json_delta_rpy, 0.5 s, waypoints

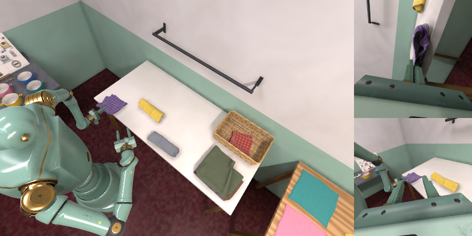R 384 48 344, 0 98 -21, 100 0 1, 48. L 248 490 24, 87 50 -4, -4 -1 -100, 3. Base. Camera 475 -475 1288, 22 46 -86, 94 -35 6

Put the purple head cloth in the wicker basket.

{"right": {"position": {"x": 0.0, "y": 0.1, "z": -0.1}}, "left": {"position": {"x": 55.4, "y": 46.0, "z": 177.4}, "rotation": {"roll": -13.0, "pitch": 20.9, "yaw": -14.0}, "grip": 0.01}, "base": {"forward": -0.1, "left": 0.0, "turn_left": 0.0}}
